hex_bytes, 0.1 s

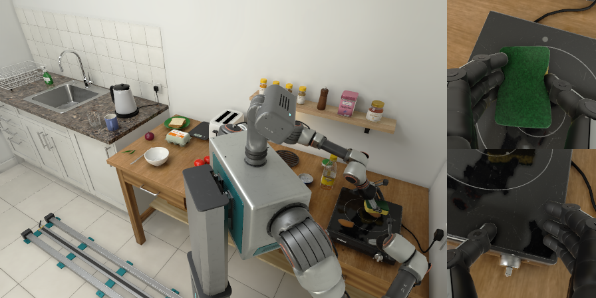R 668 1008 768, 31 70 64, 95 -21 -23, 56, tips 0 -39 145, 23 34 147, 0 34 147, -23 34 147. L 715 975 954, 65 76 -4, -23 14 -96, 46, tips 0 35 145, 23 -24 147, 0 -29 147, -23 -30 147. Base. Camera 1948, 0 57 82, 100 1 0

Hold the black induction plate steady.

7F37FF8178067F47F99138008008008008008008008008008008008007FF80A81F800800800C1B800800800800800800800800800800800800800800800
